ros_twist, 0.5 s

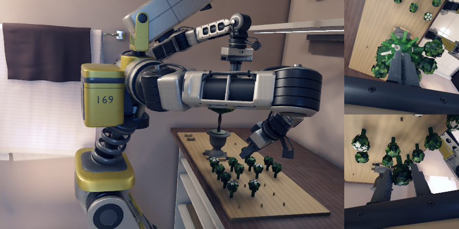R 385 -124 913, -15 62 -77, -91 -38 -13, 33. L 426 74 1122, 0 0 -100, -100 -9 0, 4. Base. Camera -163 -886 1255, 33 91 -25, 94 -33 6

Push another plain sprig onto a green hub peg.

right_twist: {linear: {x: -0.007, y: 0.048, z: 0.102}, angular: {x: 0.50, y: -0.43, z: 0.18}}
right_gripper: {position: 0.032}
left_twist: {linear: {x: 0.000, y: 0.000, z: 0.000}, angular: {x: 0.00, y: 0.00, z: 0.00}}
left_gripper: {position: 0.000}
cmd_vel: {linear: {x: 0.000, y: 0.000}, angular: {z: 0.000}}
